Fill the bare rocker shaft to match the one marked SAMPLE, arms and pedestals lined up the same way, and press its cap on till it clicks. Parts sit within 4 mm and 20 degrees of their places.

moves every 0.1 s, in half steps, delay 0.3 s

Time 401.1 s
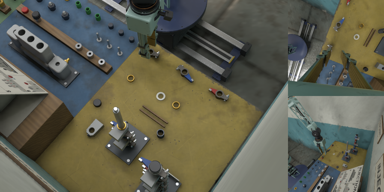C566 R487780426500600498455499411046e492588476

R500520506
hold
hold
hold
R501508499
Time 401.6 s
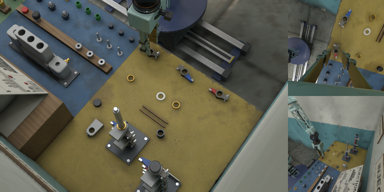C566 R488787431500600500452499412046e492592473

R501516499
R500530497
R500540497
R501544499
R500538500
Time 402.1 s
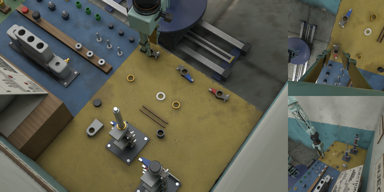C566 R488790430500600500452500412046e492595471

R501526501
R500518500
hold
hold
hold
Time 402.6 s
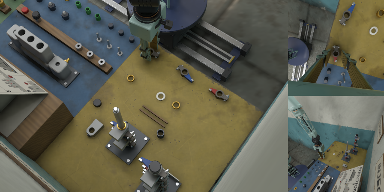C566 R488799430500600500452500412046e492602466

R500500500500500500478
hold
hold
hold
hold
hold
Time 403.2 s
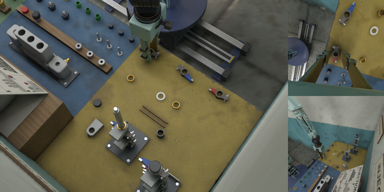C566 R488799430500600500452500412031e492602466

R500500500500500500492
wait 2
R500482500
R499462499
R498430490
R496410477
R494404456501502499500
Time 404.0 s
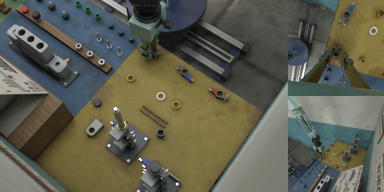C566 R488794430500600499452499412030e492599468

R489410435501504499500
R486420421503506500500
R486422418500506500500
R486422418499506501500
R486422418497504500500
